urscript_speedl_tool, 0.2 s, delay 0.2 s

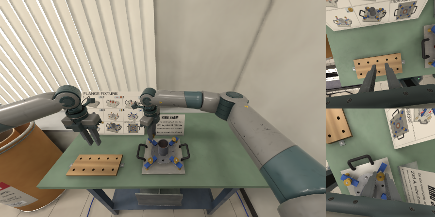R -63 504 429, 0 100 -1, 42 0 91, 26. L -339 454 342, 0 100 0, 100 0 0, 29. Base. Head 0 35. Camera 749, 0 58 81, 100 0 0

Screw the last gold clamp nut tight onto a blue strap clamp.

speedl(in_tool([0.002, 0.000, 0.002, -0.03, 0.00, 0.00]), a=5) # right
rq_move(254) # right
speedl(in_tool([0.000, 0.002, -0.001, 0.00, 0.00, 0.00]), a=5) # left
rq_move(198) # left
set_base([0.000, 0.000, 0.00])
set_head([0.00, 0.00])
